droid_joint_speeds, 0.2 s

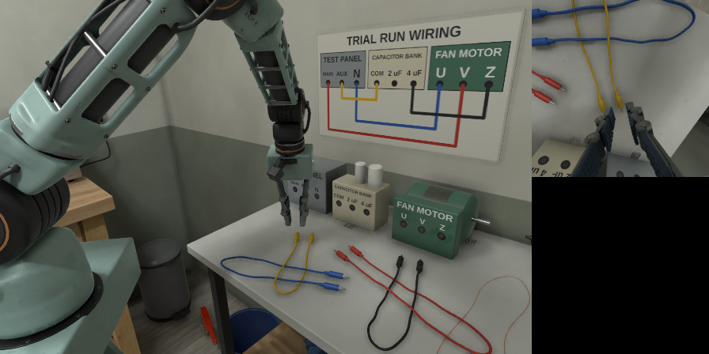R joints -1 44 51 106 -42 42 -3, 417 345 67, 4 17 -99, -97 26 1, 23. Torso joints 373. Base. Camera 330 -382 447, 3 94 -35, 100 -6 -8

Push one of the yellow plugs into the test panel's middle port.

[-0.11, 0.12, -0.17, 0.03, -0.13, -0.18, 0.09, 0.83, 0.000, 0.000, 0.000, 0.00]
